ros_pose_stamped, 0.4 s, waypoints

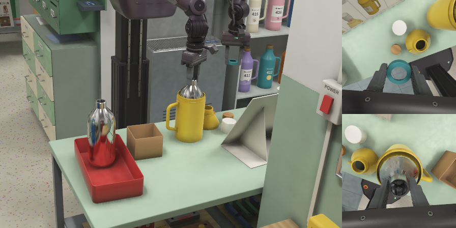R 490 20 246, 0 0 -100, 49 -87 0, 36. L 449 226 287, 0 0 -100, -45 -89 0, 42. Base. Camera 1995 -845 924, -80 42 -43, 44 90 5
right_pose: {position: {x: 0.4900, y: 0.0201, z: 0.2460}, orientation: {x: 0.968, y: 0.252, z: 0.002, w: 0.001}}
right_gripper: {position: 0.0355}
left_pose: {position: {x: 0.4492, y: 0.2263, z: 0.2873}, orientation: {x: 0.973, y: -0.231, z: -0.001, w: 0.001}}
left_gripper: {position: 0.0416}
base: {forward: 0.0000, left: 0.0000, turn_left: 0.000}

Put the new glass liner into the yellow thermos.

right_pose: {position: {x: 0.4904, y: 0.0193, z: 0.2456}, orientation: {x: 0.968, y: 0.252, z: 0.001, w: 0.001}}
right_gripper: {position: 0.0555}
left_pose: {position: {x: 0.4495, y: 0.2261, z: 0.2871}, orientation: {x: 0.973, y: -0.231, z: -0.001, w: 0.001}}
left_gripper: {position: 0.0296}
base: {forward: -0.0001, left: 0.0001, turn_left: 0.000}
